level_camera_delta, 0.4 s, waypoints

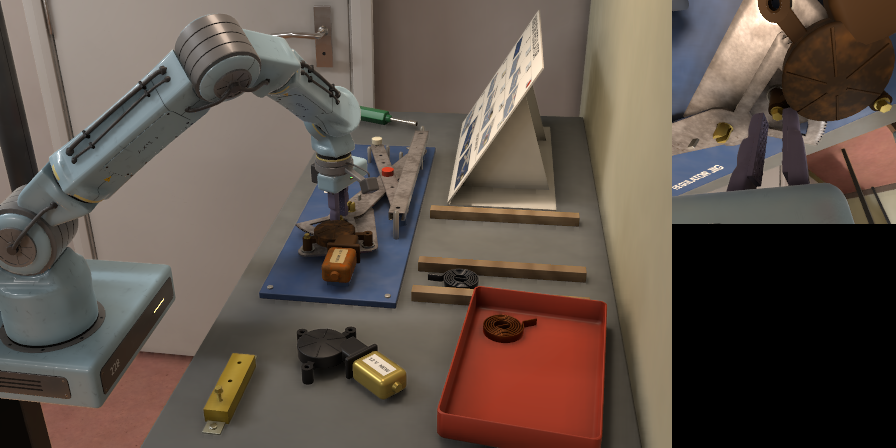R -26 674 1361, 0 100 0, -58 0 -81, 16. Base. Camera 727, -2 46 89, 100 4 0

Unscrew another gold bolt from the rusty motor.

R499500503500553500509 B500500500
